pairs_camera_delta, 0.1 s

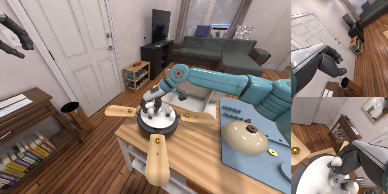R 25 67 482, -1 78 63, -100 -2 2, 30, tips 15 23 124, 21 69 126, 4 65 126. L -388 -150 307, -1 51 86, 5 86 -51, 26, tips 15 -26 124, 21 -68 125, 5 -68 125. Base. Head 0 39. Camera 543, 0 -78 -63

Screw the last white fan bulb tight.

R: position x=+1 y=+0 z=+0 rotation rx=+0.0 ry=+13.6 rz=+11.0 grip=-17 thumb thumb_x=+1 thumb_y=+11 thumb_z=-2 index index_x=+0 index_y=-8 index_z=-2 middle middle_x=+1 middle_y=-1 middle_z=-2 | L: position x=+0 y=+0 z=+0 grip=-1 thumb thumb_x=+0 thumb_y=+0 thumb_z=+0 index index_x=+0 index_y=-1 index_z=+0 middle middle_x=+0 middle_y=+1 middle_z=+0 | base forward=+0 left=+0 turn_left=+0.0 | head pan=-0.1 tilt=+0.1
